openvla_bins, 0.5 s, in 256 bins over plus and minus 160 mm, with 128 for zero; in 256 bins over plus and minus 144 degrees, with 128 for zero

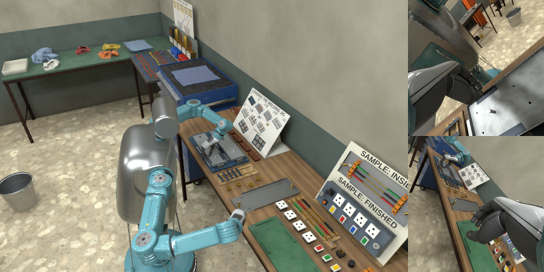R 137 367 1223, 15 65 74, 42 -72 55, 22, tips 15 29 124, 22 65 125, 4 65 125. L 25 116 1808, 3 82 58, 92 -25 31, 1, tips 15 -40 123, 21 -55 124, 4 -57 125. Base. Camera 1198, -4 -82 -57

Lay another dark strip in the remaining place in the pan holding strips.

128 128 128 128 128 128 59 128 128 128 128 128 128 128 128 128 135 123 120 128 121 123 28 128 130 129 128 127 128 128 127 128 128 128 128
